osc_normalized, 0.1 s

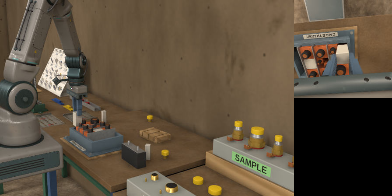R 359 183 131, 0 0 -100, -2 100 0, 28. Base. Camera -293 -1347 629, 53 81 -26, 84 -55 1

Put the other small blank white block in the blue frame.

[0.000, 0.001, -0.046, 0.000, 0.000, 0.000, 0.66, 0.000, 0.000, 0.000]
